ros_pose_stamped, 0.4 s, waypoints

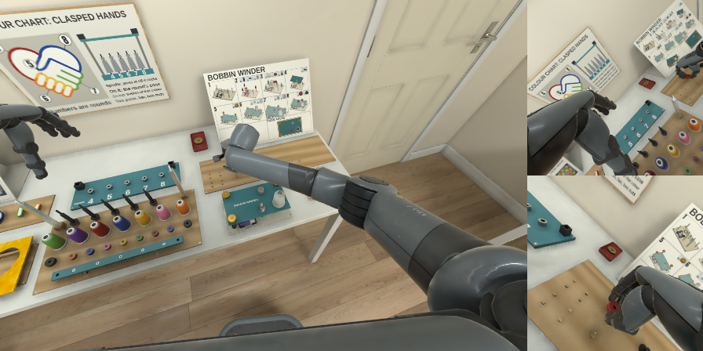R 670 66 41, 0 0 -100, 92 39 0, 16, tips 17 30 123, 25 62 125, 6 63 124, -13 42 57. L 480 400 324, 0 1 -100, -100 -1 0, 96, tips 17 13 122, 29 -106 123, 6 -107 125, -18 -107 121. Base. Head -5 52. Camera 125 -6 645, 61 -5 -79, -9 -100 0
right_pose: {position: {x: 0.6699, y: 0.0660, z: 0.0408}, orientation: {x: -0.551, y: -0.834, z: -0.001, w: 0.001}}
right_gripper: {position: 0.0164}
right_thumb: {thumb_x: 0.0166, thumb_y: 0.0296, thumb_z: 0.1230}
right_index: {index_x: 0.0249, index_y: 0.0624, index_z: 0.1246}
right_middle: {middle_x: 0.0056, middle_y: 0.0627, middle_z: 0.1243}
right_ring: {ring_x: -0.0134, ring_y: 0.0415, ring_z: 0.0574}
left_pose: {position: {x: 0.4798, y: 0.4004, z: 0.3235}, orientation: {x: -0.709, y: 0.705, z: 0.003, w: 0.002}}
left_gripper: {position: 0.0960}
left_thumb: {thumb_x: 0.0169, thumb_y: 0.0126, thumb_z: 0.1220}
left_index: {index_x: 0.0291, index_y: -0.1060, index_z: 0.1235}
left_middle: {middle_x: 0.0056, middle_y: -0.1069, middle_z: 0.1246}
left_ring: {ring_x: -0.0180, ring_y: -0.1070, ring_z: 0.1210}
base: {forward: 0.0000, left: 0.0000, turn_left: 0.000}
head: {pan: -0.086, tilt: 0.906}

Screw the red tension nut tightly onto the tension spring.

right_pose: {position: {x: 0.6086, y: 0.0363, z: 0.0900}, orientation: {x: -0.551, y: -0.835, z: -0.001, w: 0.001}}
right_gripper: {position: 0.0017}
right_thumb: {thumb_x: 0.0180, thumb_y: 0.0441, thumb_z: 0.1187}
right_index: {index_x: 0.0239, index_y: 0.0555, index_z: 0.1224}
right_middle: {middle_x: 0.0056, middle_y: 0.0558, middle_z: 0.1213}
right_ring: {ring_x: -0.0133, ring_y: 0.0420, ring_z: 0.0569}
left_pose: {position: {x: 0.4802, y: 0.3996, z: 0.3239}, orientation: {x: -0.707, y: 0.707, z: 0.000, w: 0.000}}
head: {pan: -0.088, tilt: 0.905}
